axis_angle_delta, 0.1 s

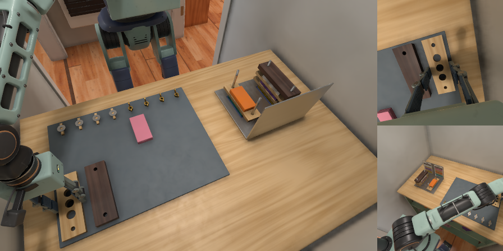R 636 -380 33, 9 0 -100, -1 -100 0, 55. Base. Camera 862 -169 605, -47 26 -84, 41 91 5

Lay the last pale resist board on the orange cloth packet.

position: 0.0 0.1 1.5; rotation: -0.73 -0.68 -0.06 0.1; gripper: 4.4
base: 0.0 0.0 0.0
